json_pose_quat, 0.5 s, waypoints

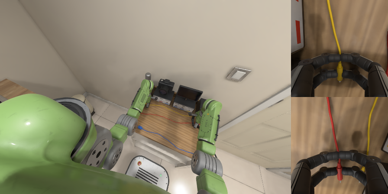R 536 -194 15, 0 0 -100, 98 21 0, 0, tips 18 -5 129, 18 5 129, -18 10 128, -18 -11 128. L 553 226 -4, 0 0 -100, -99 -13 0, 0, tips 20 6 129, 18 -4 130, -18 -9 129, -18 11 129. Base. Camera 102 31 746, 56 26 -79, 42 -91 0
{"right": {"position": [0.536, -0.194, 0.015], "rotation": [0.002, -0.629, -0.777, 0.000], "gripper": 0.000, "thumb": [0.018, -0.005, 0.129], "index": [0.018, 0.005, 0.129], "middle": [-0.018, 0.010, 0.128], "ring": [-0.018, -0.011, 0.128]}, "left": {"position": [0.553, 0.226, -0.004], "rotation": [0.001, -0.751, 0.660, 0.000], "gripper": 0.000, "thumb": [0.020, 0.006, 0.129], "index": [0.018, -0.004, 0.130], "middle": [-0.018, -0.009, 0.129], "ring": [-0.018, 0.011, 0.129]}, "base": [0.000, 0.000, 0.000]}

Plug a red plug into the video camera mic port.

{"right": {"position": [0.469, -0.250, 0.042], "rotation": [0.001, -0.702, -0.713, -0.001], "thumb": [0.018, 0.019, 0.107], "index": [0.018, -0.029, 0.094], "middle": [-0.018, -0.025, 0.096], "ring": [-0.018, 0.024, 0.096]}, "left": {"position": [0.546, 0.212, 0.025], "rotation": [0.000, -0.691, 0.723, -0.001], "thumb": [0.018, -0.020, 0.106], "index": [0.018, 0.032, 0.091], "middle": [-0.018, 0.028, 0.093], "ring": [-0.018, -0.025, 0.096]}}
